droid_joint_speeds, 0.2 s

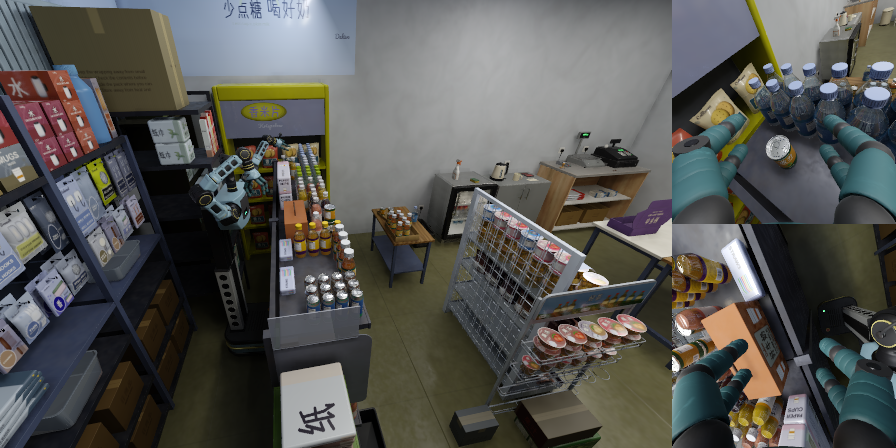R joints 21 142 28 96 -34 112 42, 281 -294 291, 21 -7 -97, -93 28 -22, 74, tips 18 -45 131, 19 45 131, -19 45 131, -19 -45 131. L joints 21 95 34 52 -123 70 -114, 336 852 254, 61 66 -44, 58 -75 -31, 82, tips 19 49 131, 19 -49 131, -19 -49 131, -19 49 131. Torso joints 930. Base. Camera 610 -1763 926, 6 86 -50, 100 -7 0

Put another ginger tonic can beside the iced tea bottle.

[0.00, 0.00, 0.00, 0.00, 0.00, 0.00, 0.00, 0.34, 0.000, 0.000, 0.000, 0.000, 0.000, 0.000, 0.000, 0.000, 0.000, 0.000, 0.000, 0.000, -0.09, -0.82, 0.86, 0.33, -0.94, -0.15, 0.21, 0.27, 0.000, 0.000, 0.000, 0.000, 0.000, 0.000, 0.000, 0.000, 0.000, 0.000, 0.000, 0.000, 0.000, 0.000, 0.000, 0.00]
